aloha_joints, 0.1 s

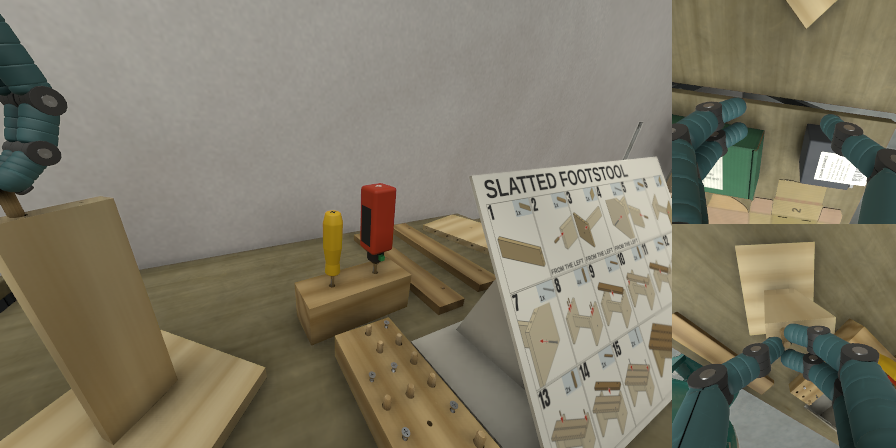R joints 112 -2 -63 68 85 -100 112, 351 218 1043, 12 -2 -99, 94 -33 12, 0, tips 0 -8 145, 12 8 146, -12 4 145. L joints 133 121 -121 127 -82 85 -124, 305 436 1021, 7 0 -100, -89 -46 -7, 61, tips 0 40 145, 12 -39 147, -12 -39 147. Torso joints 478. Base. Head 0 22. Camera 201 0 1069, 93 0 -38, 0 -100 0
[2.316, 2.106, -2.105, 2.209, -1.425, 1.476, -2.169, 0.49, 0.000, 0.040, 0.145, 0.012, -0.039, 0.147, -0.012, -0.039, 0.147, 1.957, -0.036, -1.101, 1.190, 1.492, -1.743, 1.954, 0.00, 0.000, -0.008, 0.145, 0.012, 0.008, 0.146, -0.012, 0.004, 0.145, 0.478, 0.000, 0.000, 0.000, 0.002, 0.385]

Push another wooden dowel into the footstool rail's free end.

[2.316, 2.105, -2.105, 2.209, -1.425, 1.475, -2.169, 0.49, 0.000, 0.039, 0.145, 0.012, -0.039, 0.147, -0.012, -0.039, 0.147, 1.954, -0.035, -1.102, 1.193, 1.491, -1.742, 1.955, 0.00, 0.000, -0.005, 0.144, 0.012, 0.002, 0.144, -0.012, 0.004, 0.144, 0.478, 0.000, 0.000, 0.000, 0.003, 0.385]
